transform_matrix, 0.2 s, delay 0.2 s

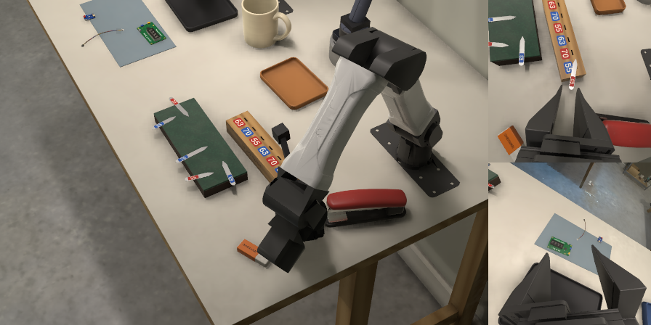R 292 -306 120, 78 8 -62, 45 -76 47, 75. L 320 281 51, -22 -60 -77, -94 35 0, 26. Camera 754 1011 1072, -28 -60 -75, -88 47 -4
right matrix: 0.432 0.454 0.780 0.292 0.648 -0.757 0.082 -0.306 0.628 0.470 -0.621 0.120; gripper: 0.075
left matrix: -0.271 -0.937 -0.221 0.320 -0.717 0.350 -0.603 0.281 0.642 -0.005 -0.767 0.051; gripper: 0.026

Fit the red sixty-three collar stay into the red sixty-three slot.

left matrix: -0.270 -0.937 -0.221 0.313 -0.713 0.349 -0.608 0.277 0.647 -0.006 -0.763 0.041
